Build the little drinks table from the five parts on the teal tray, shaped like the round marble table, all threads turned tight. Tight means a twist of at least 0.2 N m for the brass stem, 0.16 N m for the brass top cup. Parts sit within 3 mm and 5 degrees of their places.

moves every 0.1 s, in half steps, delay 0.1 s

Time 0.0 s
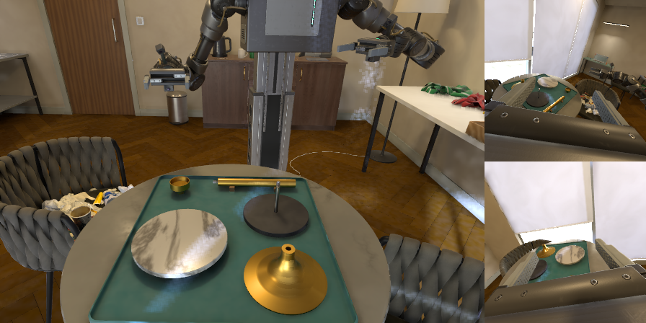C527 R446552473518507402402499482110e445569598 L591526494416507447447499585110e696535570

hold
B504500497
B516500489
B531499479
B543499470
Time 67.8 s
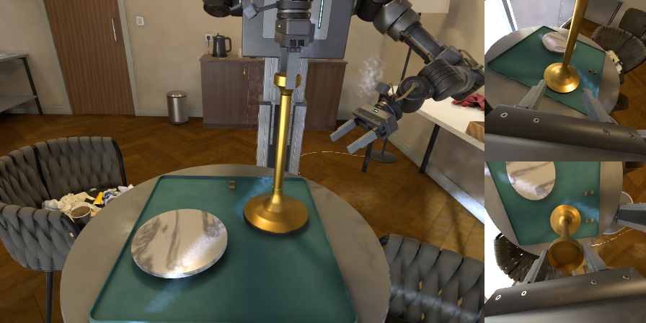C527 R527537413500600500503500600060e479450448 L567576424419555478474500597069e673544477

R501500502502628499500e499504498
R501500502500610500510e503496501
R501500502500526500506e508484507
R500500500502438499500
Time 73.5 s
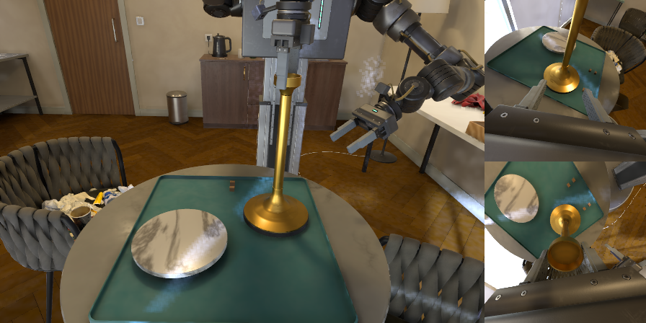C527 R527537413500600500564500577060e479450448 L567576424419555478474500597069e673544477

R501500502502530499506
R501500502502436499500
R500500500500384500500e513474512
R500500500500372500500
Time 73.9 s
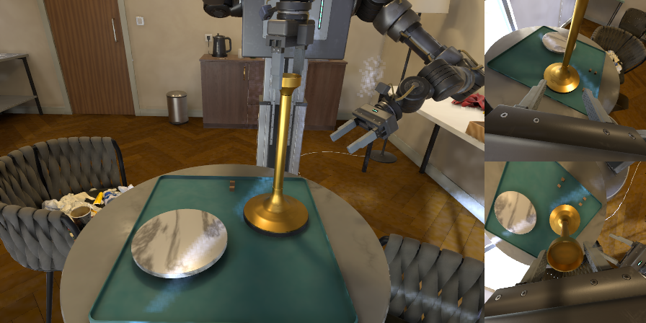C527 R527537414500600501557499582066e479449449 L567576424419555478474500597069e673544477

R500498500500372500500
R501500502500374500500e514472515
R500500500499372498500
R498500501499372498500
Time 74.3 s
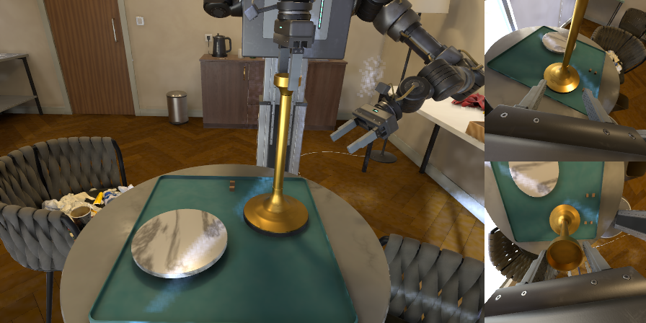C527 R527537414499600501472499596066e482444451 L567576424419555478474500597069e673544477

R498500501500372500500
R500498500500372500500e506494504
R500500500500372500500e500500500
R500500500500374500500e497502499
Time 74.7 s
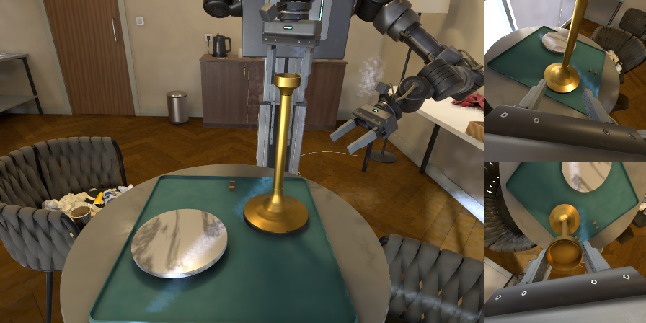C527 R527537414500600500404500527066e484440453 L567576424419555478474500597069e673544477

R498500501500374500500e497502499
R500500500502374499500
R500500500502372499500e500500500
R500500500499372498500e497502499
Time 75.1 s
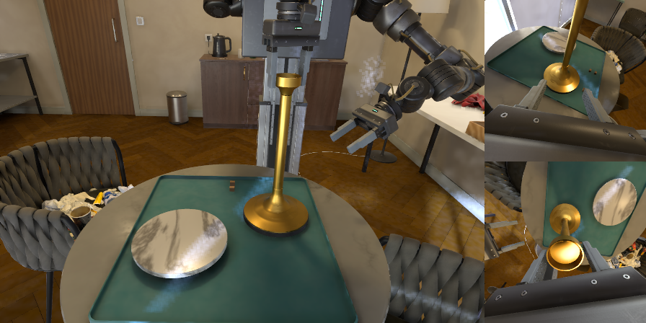C527 R527537414499600501412500452066e485440454 L567576424419555478474500597069e673544477

R500500500499372498500e496500500
R498500501500372500500e500500500
R500498500500372500500e502500499
R500500500500372500500e503498501
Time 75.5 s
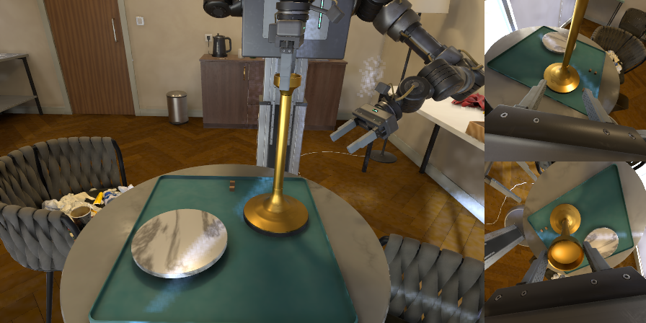C527 R527537414500600500483500401066e484440454 L567576424419555478474500597069e673544477

R500500500500372500500e500500500
R501500502502372499496
R500500500502372499500
R500498500500382500500
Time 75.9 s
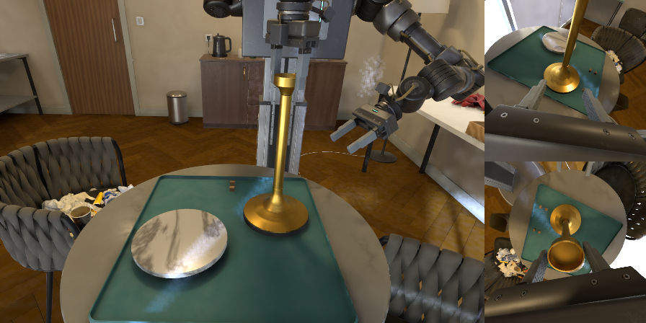C527 R527537414500600501567501426065e485440454 L567577424419555478474500597069e673544477

R501498502500422500500
hold
hold
hold
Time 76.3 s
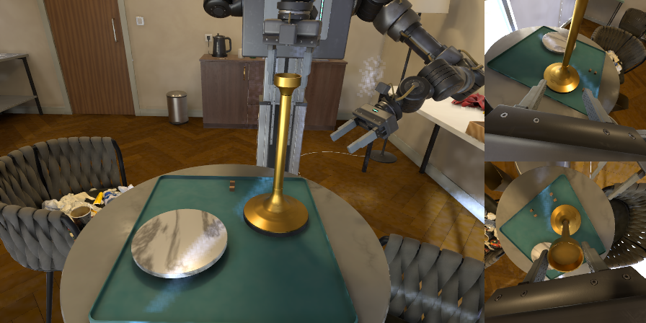C527 R528537414499600500593501463062e488437456 L567576424419555478474500597069e673544477

hold
hold
R500500500500548500493
R500500500500594500500
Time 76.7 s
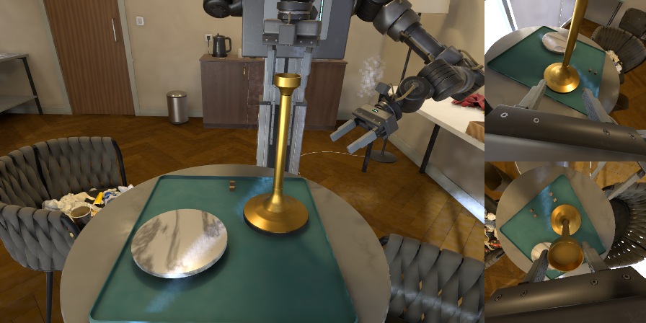C527 R527537414499600500592501460062e488437456 L567576424419555478474500597069e673544477

R497500499500620500500
R497500499500622500500
R497500499500622500500
R496500502500622500500
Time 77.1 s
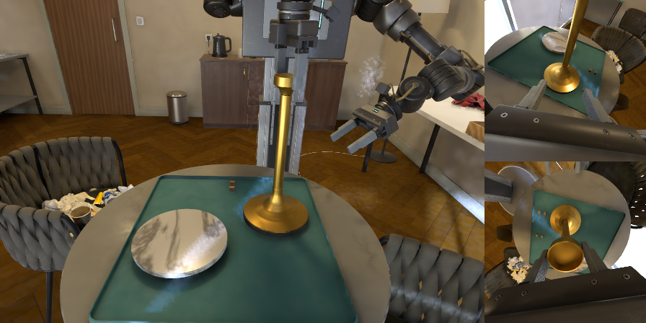C527 R528537414500600501533501406060e484441453 L567576424419555478474500597069e673544477

R496500502500622500493
R496500502501622502500
R497500504501622502500
R497500504501624502500e490522489
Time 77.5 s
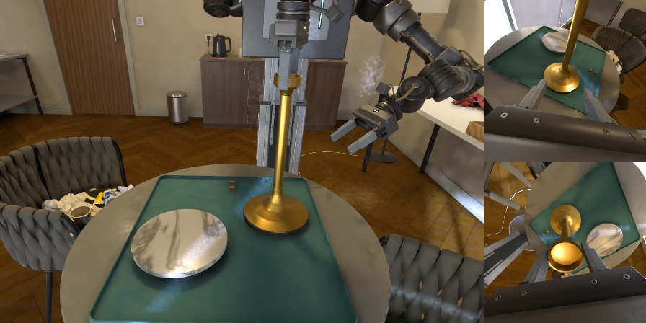C527 R528537413500600500451500413060e480447450 L567577424419555478474500597069e673544477

R497502504501622502500
R498500505501622502500e496512496
R498500505501620502500e499506498
R498500505501620502500e501496502
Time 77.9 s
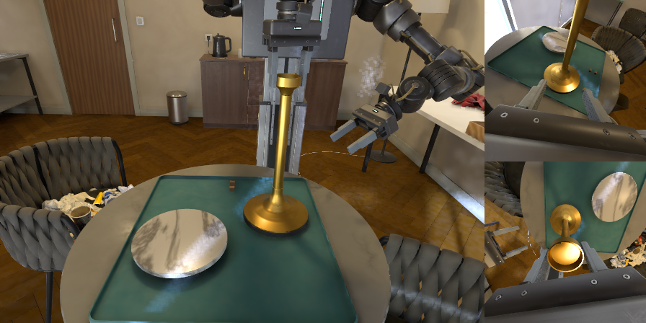C527 R527537413500600500400500492060e478451448 L567577424419555478474500597069e673544477

R498500505501622502500
R498500505501622502500e503498501
R500500504501620502500e505498502
R501500506501622502500e506494504
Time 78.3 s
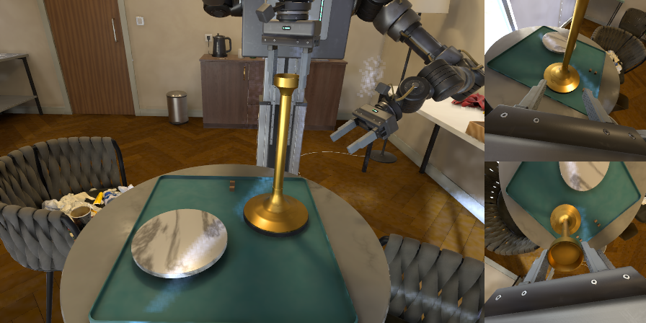C527 R527537413500600500421500562060e478451448 L567577424419555478474500597069e673544477

R500500504501622502500e504502498
R502500504503622501500e504498500
R502500504503622501500e504498500
R502500504503622501500e504500500
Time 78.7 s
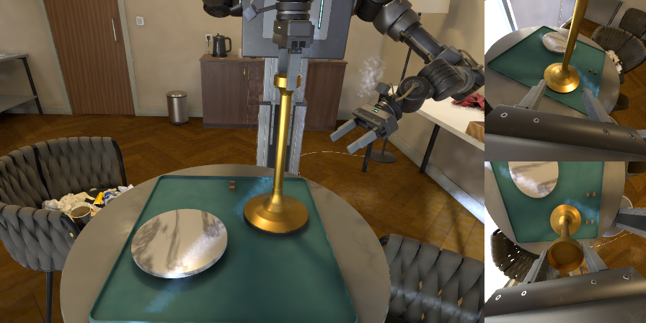C527 R527537413500600500507500600060e478451448 L567576424419555478474500597069e673544477

R502500504503622501500e502502499
R503500501502620499500e502502499
R503500501500622500500e502502499
R503500501500618500500e500502500
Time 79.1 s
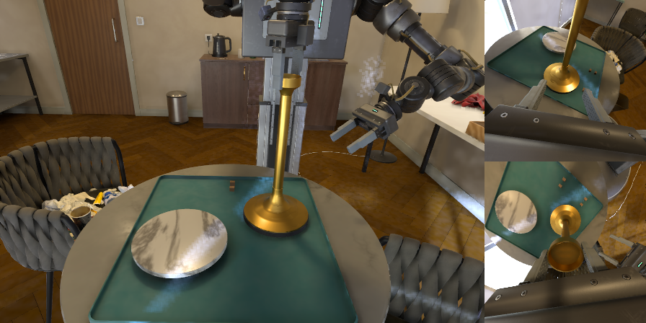C527 R527537414499600500573500569060e478451448 L567576424419555478474500597069e673544477

R502500499500594500500
R500500500500566500500
R500502500500536500500
hold
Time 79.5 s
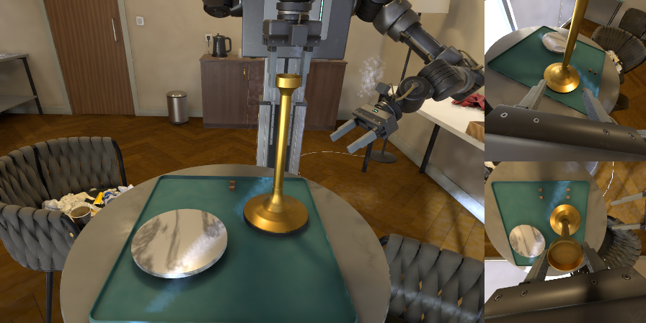C527 R527537414500600500598500518060e478452448 L567576424419555478474500597069e673544477

hold
hold
R500502500500504500512
hold
hold
